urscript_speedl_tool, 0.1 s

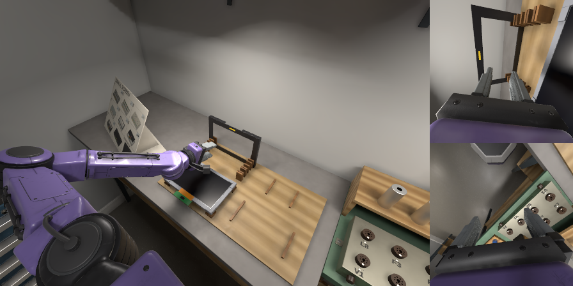R 442 459 -11, 0 100 0, -23 0 97, 94. L -19 553 569, 59 37 72, -33 92 -21, 39. Base. Camera 701, 0 67 74, 100 0 0

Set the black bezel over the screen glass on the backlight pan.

speedl(in_tool([0.000, 0.000, 0.000, 0.00, 0.00, 0.00]), a=5) # right
rq_move(0) # right
speedl(in_tool([0.007, -0.086, 0.135, 0.77, -0.10, -0.27]), a=5) # left
rq_move(149) # left
set_base([0.000, 0.000, 0.00])
